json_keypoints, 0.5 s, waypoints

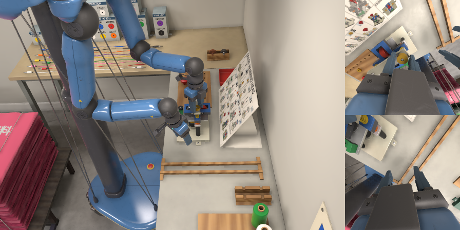R 354 -177 153, 19 18 -97, 68 -74 0, 60. L 413 -39 202, 0 0 -100, -71 -70 0, 37. Base. Camera 453 -1087 1175, -10 71 -69, 99 6 -9
{"right": {"points": [330.7, -197.9, 268.6, 326.5, -147.3, 152.8, 380.6, -206.0, 152.7]}, "left": {"points": [413.2, -39.1, 321.5, 392.5, -59.1, 201.6, 433.3, -19.2, 201.5]}, "base": [0.0, 0.0, 0.000]}

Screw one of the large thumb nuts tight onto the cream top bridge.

{"right": {"points": [330.5, -197.3, 269.0, 326.3, -146.7, 153.2, 380.3, -205.4, 153.1]}, "left": {"points": [413.3, -38.9, 321.4, 422.6, -66.0, 201.4, 403.7, -12.1, 201.4]}, "base": [-0.1, -0.2, 0.000]}
